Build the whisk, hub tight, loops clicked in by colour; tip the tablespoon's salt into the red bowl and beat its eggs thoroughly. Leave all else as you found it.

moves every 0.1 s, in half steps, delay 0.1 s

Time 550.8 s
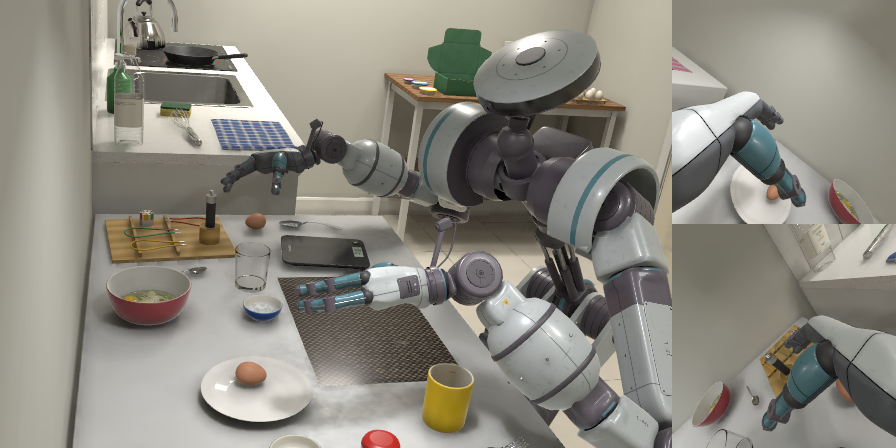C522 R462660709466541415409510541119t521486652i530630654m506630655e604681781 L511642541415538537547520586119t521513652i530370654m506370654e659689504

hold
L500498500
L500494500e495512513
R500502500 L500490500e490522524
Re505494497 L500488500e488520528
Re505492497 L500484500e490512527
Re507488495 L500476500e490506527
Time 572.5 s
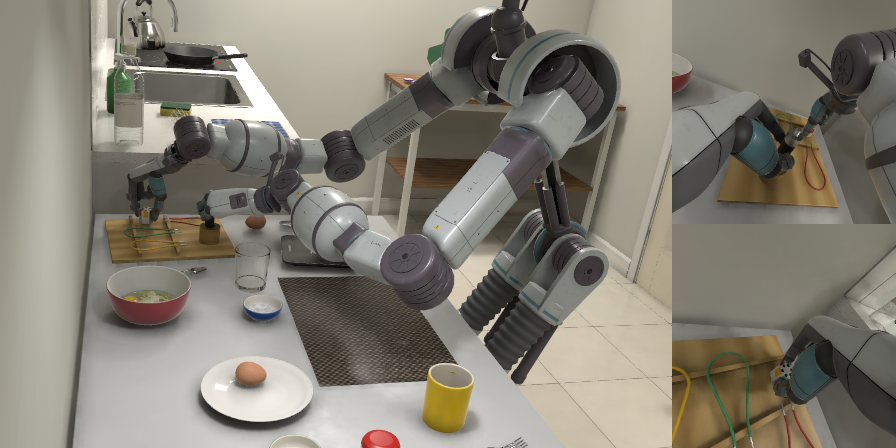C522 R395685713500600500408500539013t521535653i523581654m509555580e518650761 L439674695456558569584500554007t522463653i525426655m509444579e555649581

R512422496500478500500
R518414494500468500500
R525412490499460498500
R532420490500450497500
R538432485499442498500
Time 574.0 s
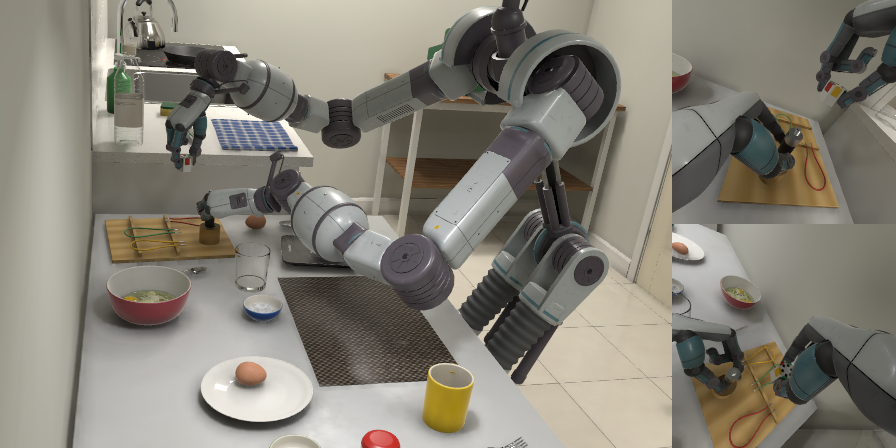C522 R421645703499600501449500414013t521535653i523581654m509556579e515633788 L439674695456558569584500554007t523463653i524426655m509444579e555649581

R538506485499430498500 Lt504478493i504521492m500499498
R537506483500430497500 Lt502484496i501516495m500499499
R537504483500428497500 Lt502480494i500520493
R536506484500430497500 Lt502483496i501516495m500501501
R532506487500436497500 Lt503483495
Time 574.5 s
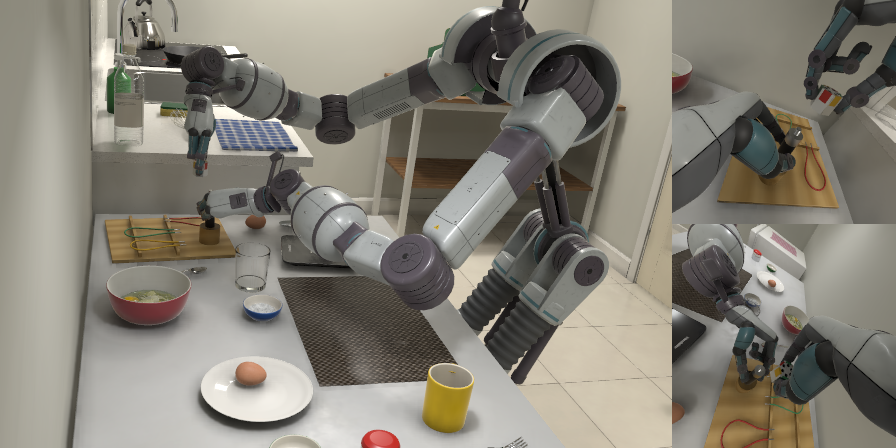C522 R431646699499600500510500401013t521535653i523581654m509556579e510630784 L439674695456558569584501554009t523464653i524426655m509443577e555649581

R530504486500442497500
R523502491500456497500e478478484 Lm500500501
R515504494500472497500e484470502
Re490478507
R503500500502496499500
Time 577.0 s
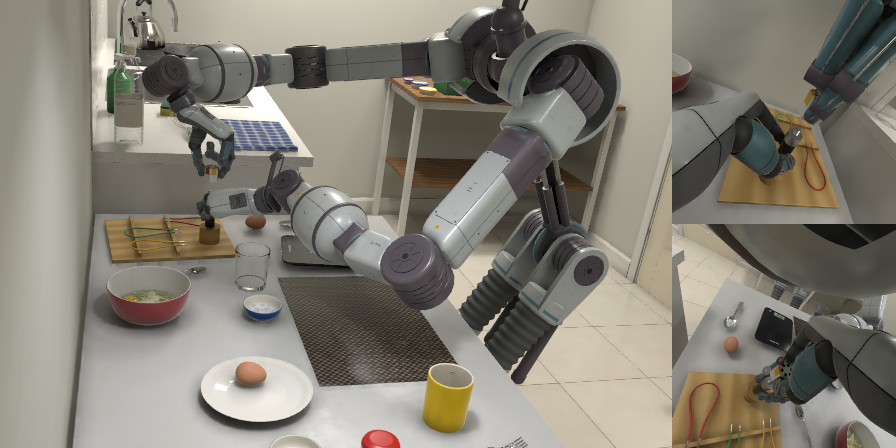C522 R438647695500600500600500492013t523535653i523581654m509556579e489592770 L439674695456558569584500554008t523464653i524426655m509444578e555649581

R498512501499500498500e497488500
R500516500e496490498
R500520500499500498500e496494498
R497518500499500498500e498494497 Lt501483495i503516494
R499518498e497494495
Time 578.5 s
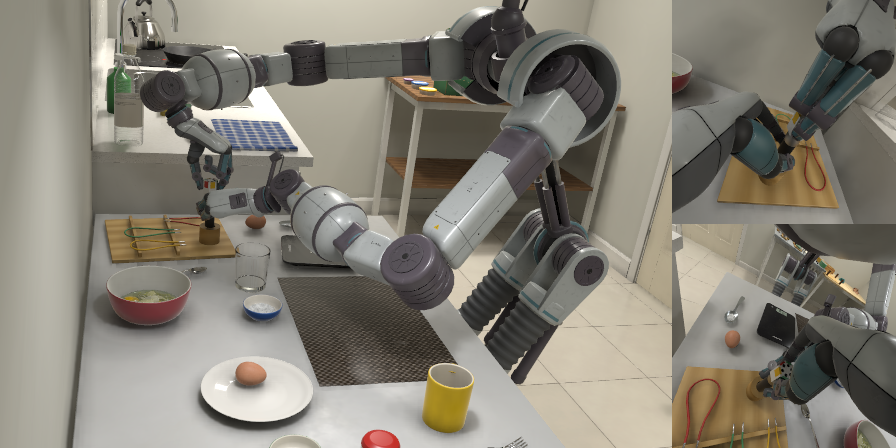C522 R438656695502600499600498492013t522535653i523581654m509556579e488589769 L439674695456558569584500554008t522463653i524425655m509444578e555649581

R500502500
hold
R500504500
R500504500500502500500
R500504500500520500500
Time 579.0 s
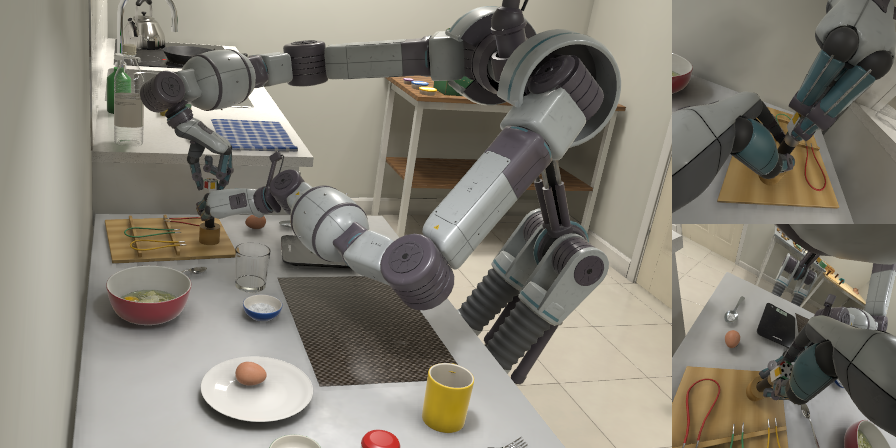C522 R438656695502600499600498492013t522535653i523581654m509556579e488590769 L439674695456558569584500554008t522463653i524425655m509444578e555649581

R498504501500542500500
R498504504500568500500e523510560
R498504504498588501500
R498504504497600500500e545512601
R499504506497602500500
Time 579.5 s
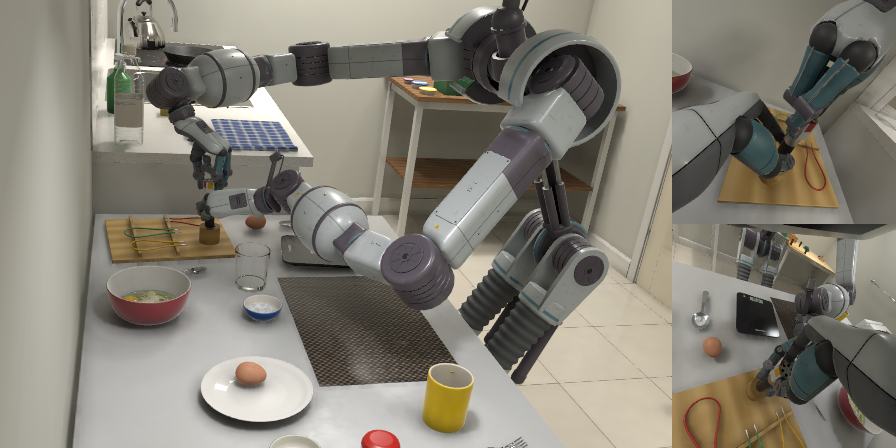C522 R438656695501600499587499450013t521535653i523581654m509556579e491592779 L439674695456558569584500554008t522463653i524425655m509444578e555649581

R499504506497602500500e557502607
R501504504497600502500
R501502504497596502500e555486591
R501502504497588502500e547470577
R502502503496580501500
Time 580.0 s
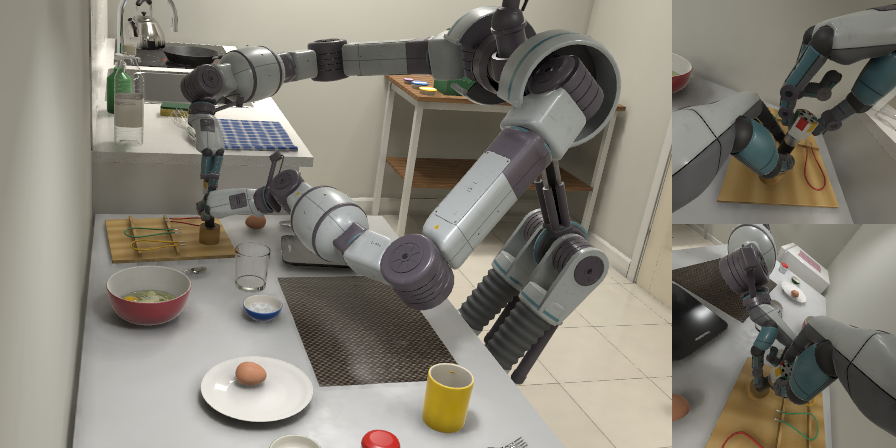C522 R437656695499600499517499401013t521535653i523581654m509556579e504591804 L439674695456558569584500554008t522463653i524425655m509444578e555649581

R502504503496570501500
R503504500498564501500e522476534
R501502502498560501500e513470522
R503504500498560501500
R504504502500560500500
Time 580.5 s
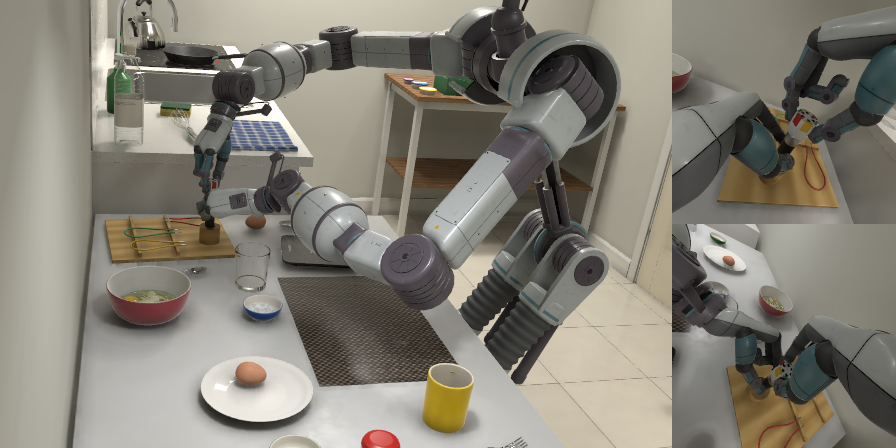C522 R438656696499600499456498410013t521535653i523581654m509556579e510583814 L439674695456558569584500554008t522463653i524425655m509444578e555649581

R506506501500562500500 Lt502481494i503520493
R503504500501566502500t504519495e497512495 Lt501484496i502517495
R503504500501572502500 Lt502482495i503518494
R502504499501578502500 Lt502483496i502517495
R502504499503588500500e469530453 Li502516495
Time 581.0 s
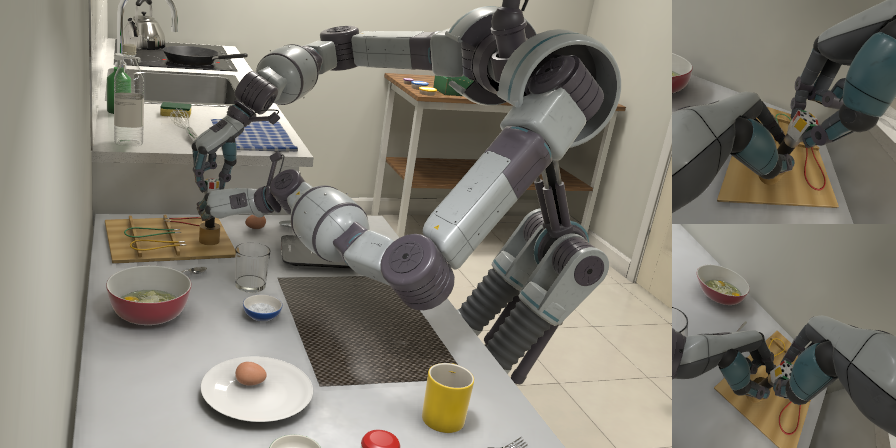C522 R438656696498600499414498449013t522535653i523581654m509556579e510585814 L439674695456558569584500554008t521464653i524426655m509444578e555649581

R502506499503596500500
R500504497503600500500e450532420 Lt503479494i503519493
R502506499503602500500 Lt504478493i504521492
R502504499504602499500e448534400 Lt503479494i503520493
R502504496504602499500e452528394 Lt503483495i503516494
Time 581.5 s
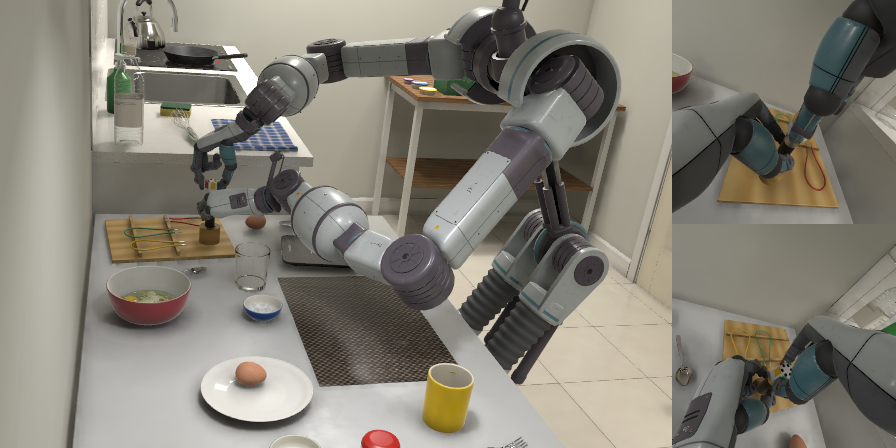C522 R438656696498600500405498530013t522535653i523581654m509556579e501593799 L439674695456558569584500554008t521464653i524426655m509444578e555649581

R502506496503602498500e447492395
R502506496503602498500e445452399
R500506497505600497500e446420404
R499504498505600497500e453414406 Li502516495
R499504498503602498500e463428418
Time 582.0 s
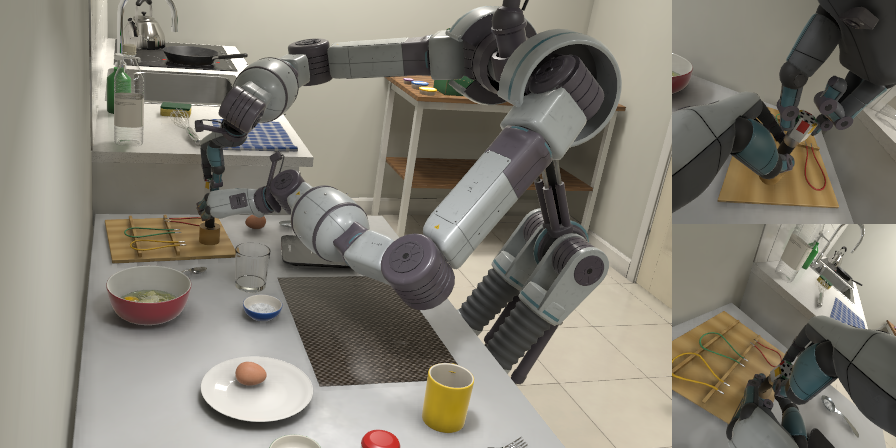C522 R439656695499600501464499593013t522535653i523581654m509556579e489588775 L439674695456558569584500554008t521463653i524426655m509444578e555649581

R497504500502594496500e477454433
R497504500502562496500
R497504500500526497500e495494479
R501506502500506497500
hold
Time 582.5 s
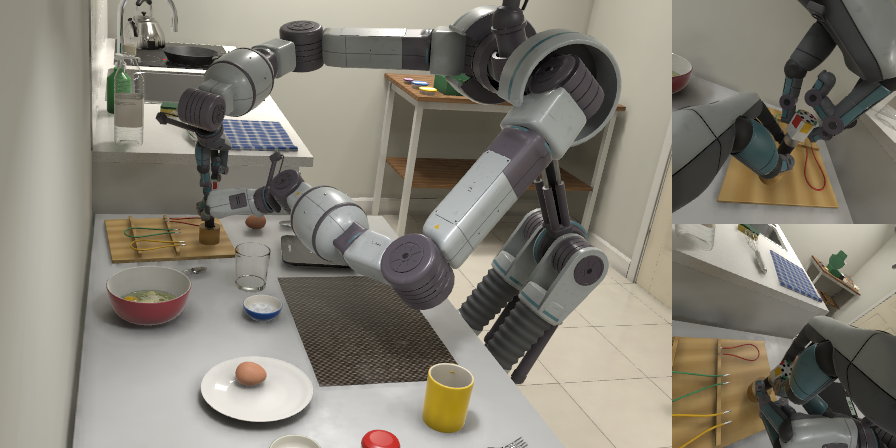C522 R438656695501600502526498596013t522535653i523581654m509556579e484577761 L439674695456557569584500554008t521463653i524425655m509444578e555649581

hold
hold
Rt501512497i501488497
Rt500502500i500498500
Rt500499500i500501500
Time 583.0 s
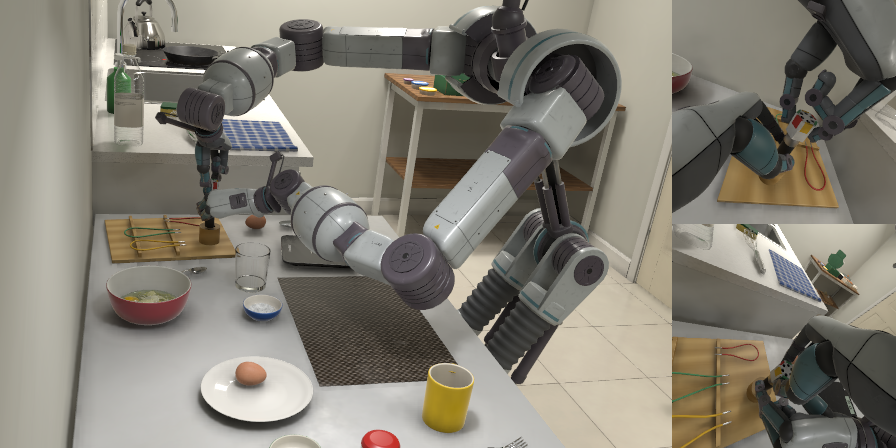C522 R439656695502600502527498596013t522535653i523581654m509556579e484577761 L439674695456558569584500554008t521463653i524425655m509444578e555649581

hold
Rt500499500i500501500
hold
Rt501496500i500504500
R500500500t500491500i499509500m500499506
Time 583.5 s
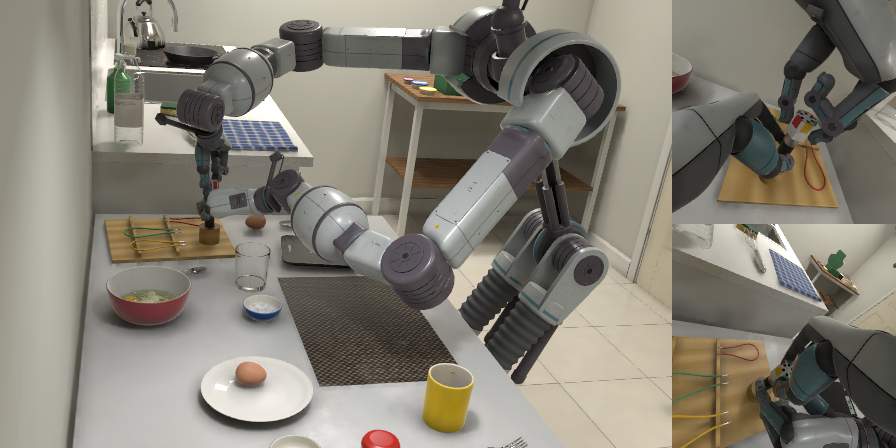C522 R439657695502600502526497596017t522532653i523583655m509556579e484577761 L439674695456558569584500554008t521463653i524425655m509444578e555649581

Rt500491500m500498509
Rt499495500i499505500m500498509
Rm500500507
Rm500501505
Rm500501504
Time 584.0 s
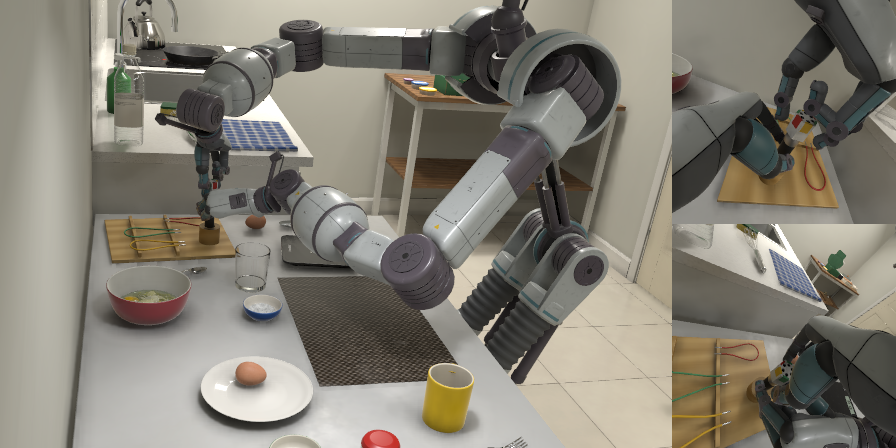C522 R439657695502600502526497596029t521524653i522592655m509554589e484577761 L439674695456558569584500554008t521463653i524425655m509444578e555649581

hold
hold
hold
R500500500498492501500e499488506
R500500503497472502500e502472516
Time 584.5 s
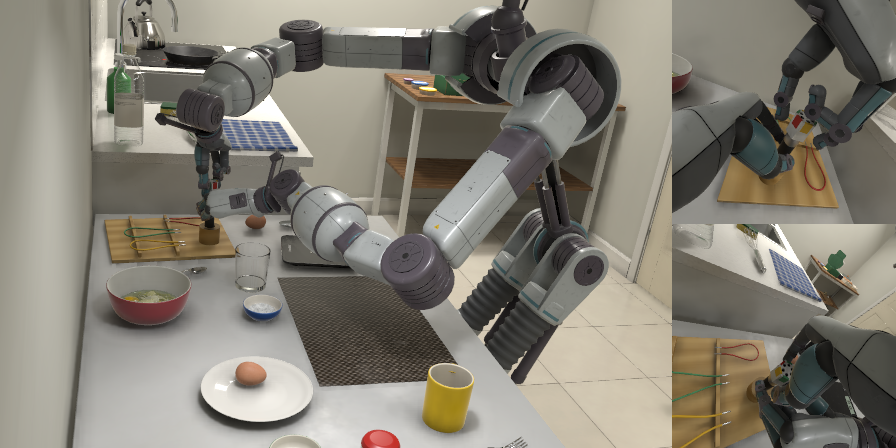C522 R439657695502600502526497596029t521524653i522592655m509554593e484577761 L439674695456558569584500554008t521463653i524425655m509444578e555649581

R499500506497444502500
R498498504496416501500e510460549
R501502502497396500500
R501500502498388501500e520456569
R501498502498388501500
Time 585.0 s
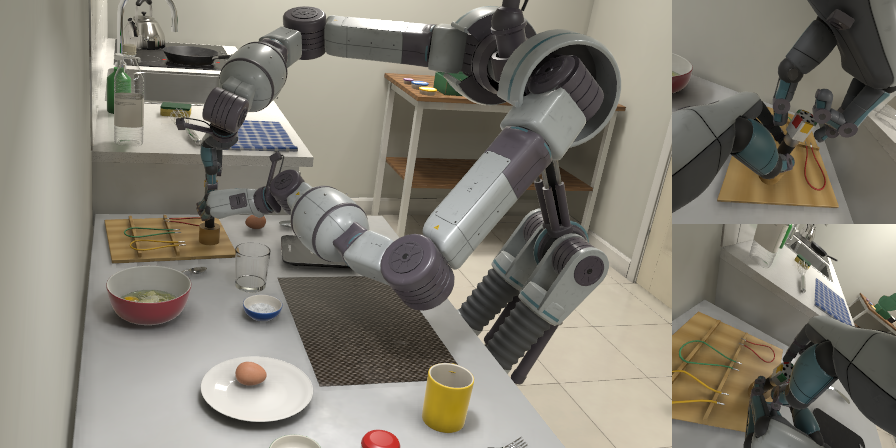C522 R438657696501600500471500596029t521524653i522592655m509554593e486569770 L439674695456557569584500554008t522463653i524425655m509444578e555649581

R501498502497388500500e536464592
R503500500497388500500e544472599
R503500500496386501500e551476602
R501500502496388501500
R501500502496392501500e553488588
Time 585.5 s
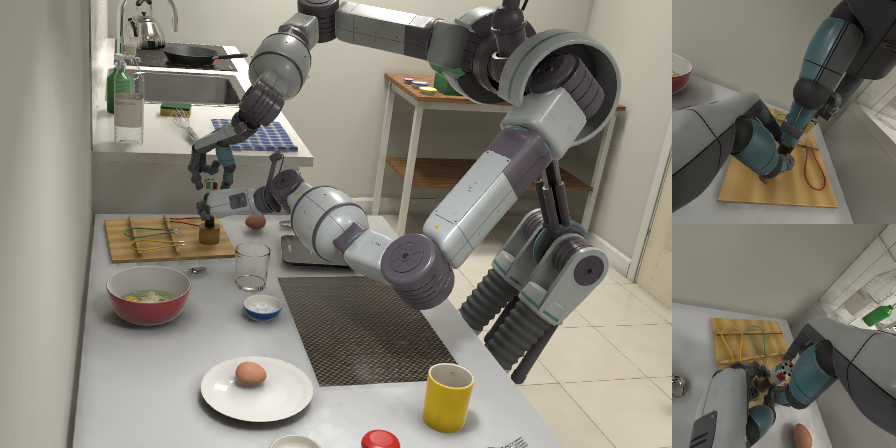C522 R438657696501600501404501527029t521524653i522592655m509554593e494560792 L439674695456557569584500554008t522463653i524425655m509444578e555649581

R498498501496400501500
R500498500496414501500e534480547
R500500500494428499500
R498498501494436499500e512470513
R498500501496442498500
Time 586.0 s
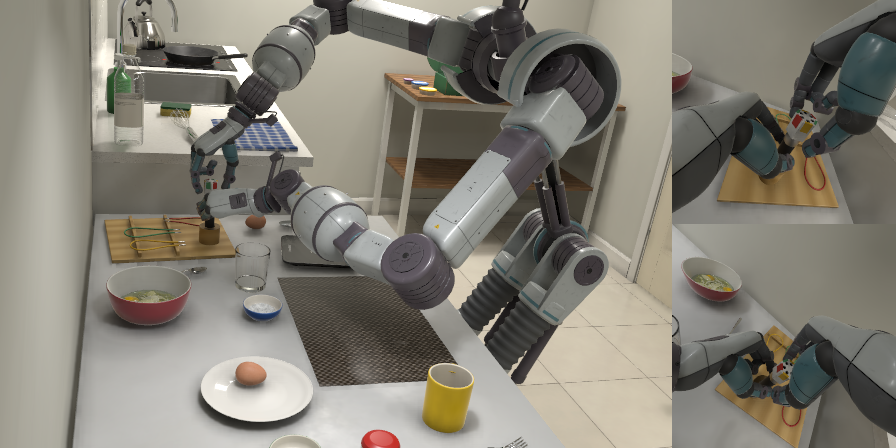C522 R438657696500600502415501447029t521524653i522592655m509554593e503555806 L439674695456558569584500554008t522463653i524425655m509444578e555649581

R496500501497450500500
R494496499497456500500 Lt502482495i503519493
R497500500497458500500e500516503 Lt502484496i503517494
R497500500499458498500
R497502502500456500500
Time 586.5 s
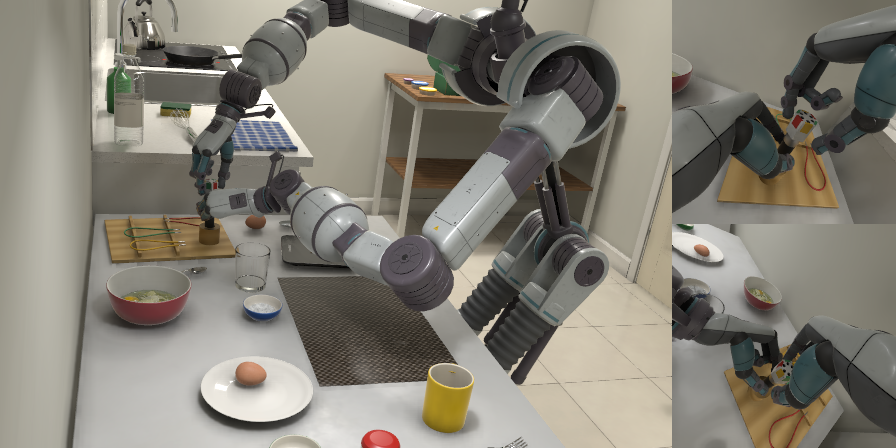C522 R438657696500600500448500415029t521524653i522592655m509554593e503551806 L439674695456558569584500554008t522463653i524426655m509444578e555649580

R497500500500450500500
R500502500500444500500
R500500500497442500500
R500500500499438498500e485546476
R500502500500424500500
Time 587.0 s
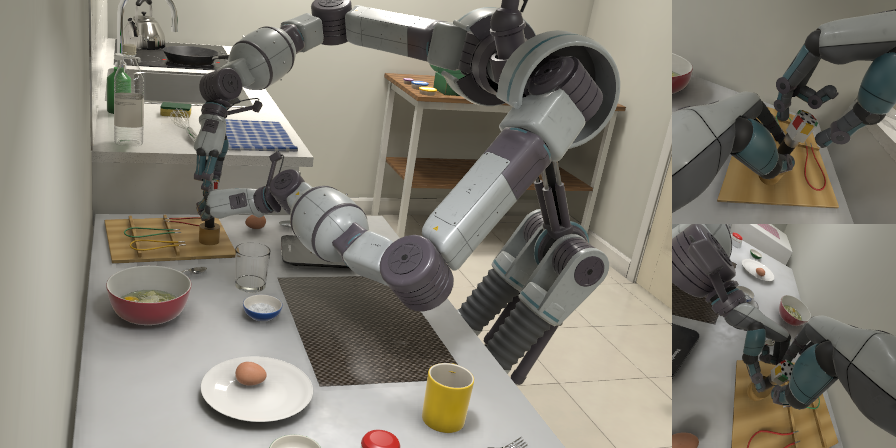C522 R438657696500600500491500400029t521524653i522592655m509554593e502566806 L439674695456558569584500554008t522464653i524426655m509444578e555649580

R498500497500410500500e458530431
R499508498502398499500
R498502497503392500500e446516396
R500500497503388500500 Li502516495
R500498497503388500500e452498384
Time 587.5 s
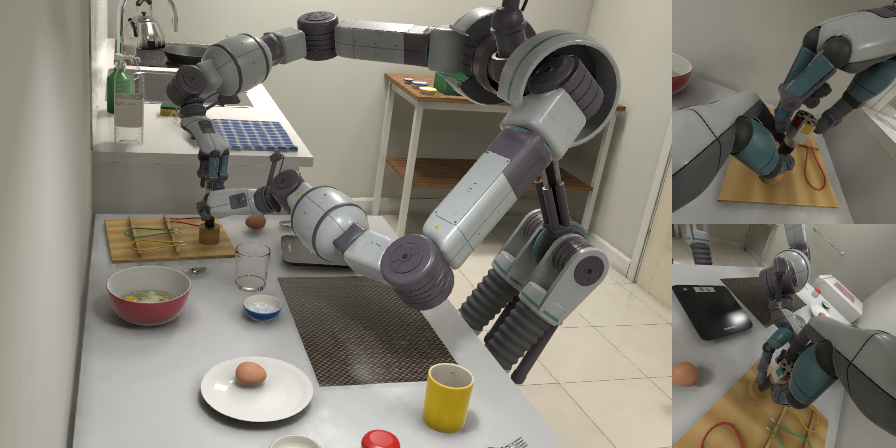C522 R438657696500600499566499425029t521524653i522592655m509554593e493574789 L439674695456558569584500554008t522464653i524426655m509444578e555649581

R500500500504386499500
R500500500506390501500e468486400
R499500498506410501500
R497498500504434502500
R498500504504462502500e492488471
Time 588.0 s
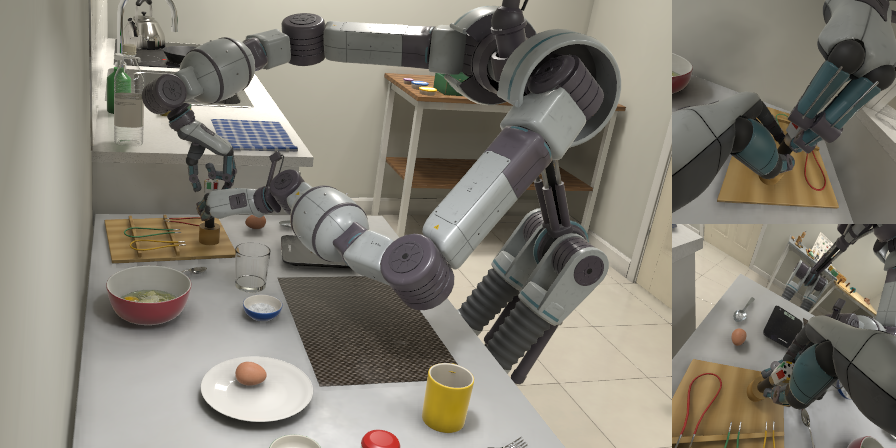C522 R438657695501600498600499509029t521524653i522592655m509554593e485573765 L439674695456557569584500554008t522464653i524426655m509444578e555649581

R500500503
hold
hold
Rt500502500i500498500
Rt500505500i500495500
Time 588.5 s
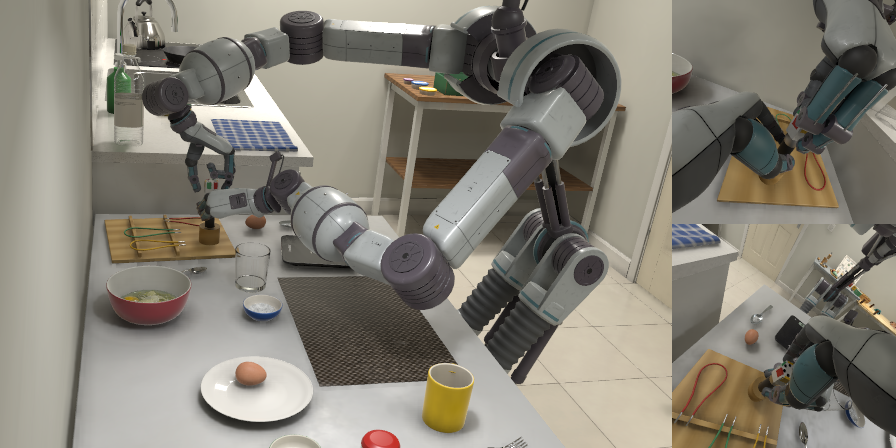C522 R438657695501600499597499525029t521524653i522592655m509554593e484572762 L439674695456558569584500554008t522464653i524426655m509444578e555649581

hold
Rt500504500i500495500
Rt500503500i501495500
Rt500503500i501495500
Rt500504500i501495500
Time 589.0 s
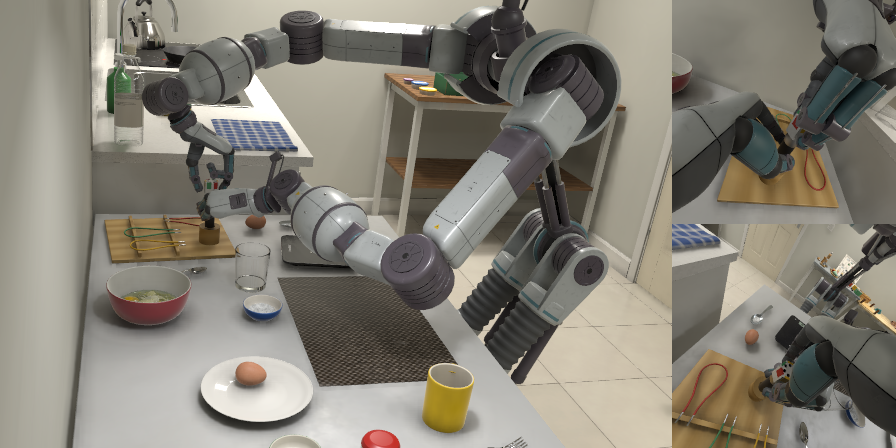C522 R438657695501600500597500525021t521529653i522586655m509554593e484572762 L439674695456558569584500554008t522464653i524426655m509444578e555649581

Rt500504500i500495500
Rt500504500i499500500
Rt500502499i500497499
Rt501510498i502489497m500500497
Rt501517496i503481495m500499496
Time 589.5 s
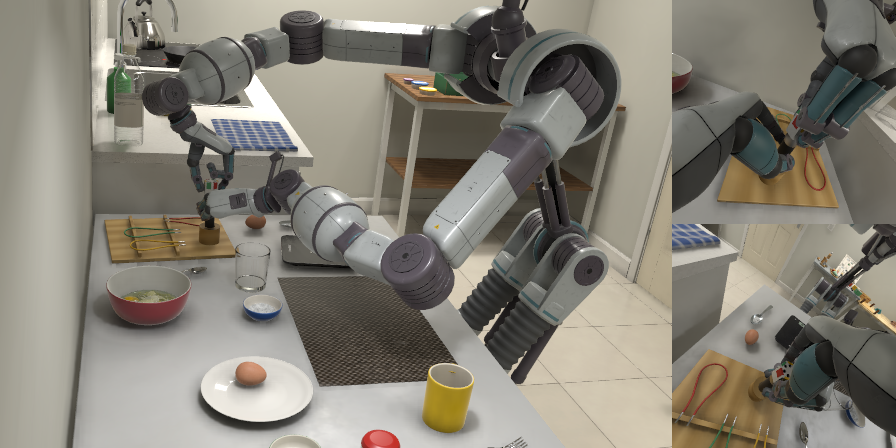C522 R438657695501600500597500525015t521533653i523583655m509555593e484572762 L439674695456558569584500554008t522464653i524426655m509444578e555649581

Rt501520495i503479494
Rm500500496
Rt502520494i503480494m500500496
Rm500500496
Rm500500496
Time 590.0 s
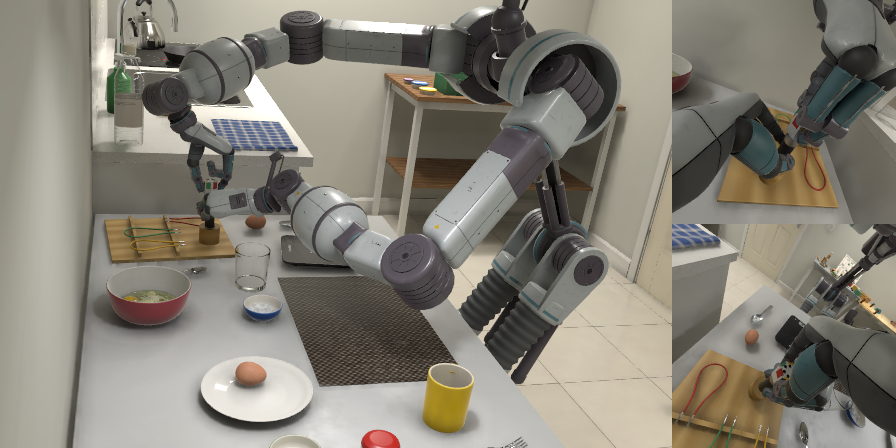C522 R438657695501600500597500525013t521534653i523580654m509554587e484572762 L439674695456558569584500554008t522464653i524426655m509444578e555649581

hold
R500500500500504500500i503479494m500500496
R500500500500520500500
R498500501500542500500m500501497
R498500501500568500500e511508543
